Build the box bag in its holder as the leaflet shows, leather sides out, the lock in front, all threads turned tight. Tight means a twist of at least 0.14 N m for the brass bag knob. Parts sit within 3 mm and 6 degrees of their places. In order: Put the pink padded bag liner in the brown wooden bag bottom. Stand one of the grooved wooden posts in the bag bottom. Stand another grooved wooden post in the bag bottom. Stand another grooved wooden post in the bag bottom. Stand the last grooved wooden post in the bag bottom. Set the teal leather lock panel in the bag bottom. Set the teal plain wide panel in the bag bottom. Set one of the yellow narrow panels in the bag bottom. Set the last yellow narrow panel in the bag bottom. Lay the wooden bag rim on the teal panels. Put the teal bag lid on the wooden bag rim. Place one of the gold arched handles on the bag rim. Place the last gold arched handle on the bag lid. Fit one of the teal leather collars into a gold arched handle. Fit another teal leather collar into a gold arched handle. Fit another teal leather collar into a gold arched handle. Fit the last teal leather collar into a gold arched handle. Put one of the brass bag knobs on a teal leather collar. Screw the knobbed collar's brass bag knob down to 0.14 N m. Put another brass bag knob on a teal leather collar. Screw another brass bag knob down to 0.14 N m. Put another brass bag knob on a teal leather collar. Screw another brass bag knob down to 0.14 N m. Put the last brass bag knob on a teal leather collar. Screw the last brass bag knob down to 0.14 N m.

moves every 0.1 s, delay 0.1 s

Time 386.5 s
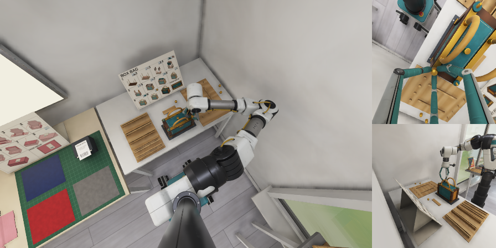C569 R514744357500600499449500586014t500487699i513507699m489507699e602683336

R499498499500513500500i489496496m509493496
R499498498500513500500m509492496
R499498498500513500500
R499498498500513500500t500510497i487496496m510490495
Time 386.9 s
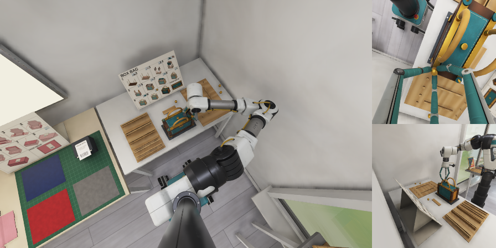C569 R514744357500600499462501592014t500487699i513506699m490508699e602683336

R499498499500513499500t500508498i488498497m508490496
R499498499500513499500
R499498499500513500500t500509497i487498496m510488495
R500499499500513500500t500510496i486498495
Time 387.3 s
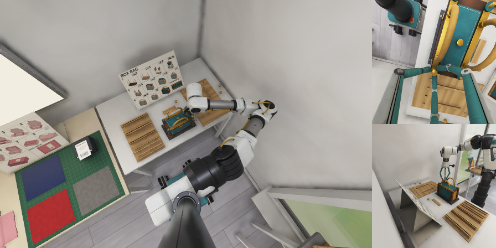C569 R514744357500600499476501597014t500487699i513505699m490508699e602684336

R500499499501513500500t500511496i485499495m511487494
R500499499501514500500t500510497i485500496m510486495
R500498499500514500500i484501495m510485494
R500498499500512500500
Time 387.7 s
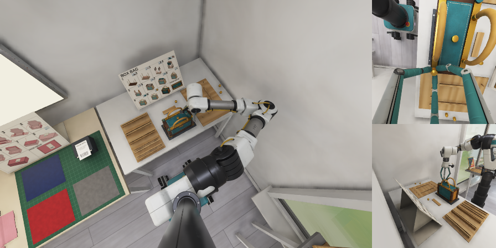C569 R514744357500600500491500600014t500487699i513504699m490509699e602684336

R500498499500509500500
R500498498500506500500i484503495m509484494
R500498498500505500500
R500499498500505500500
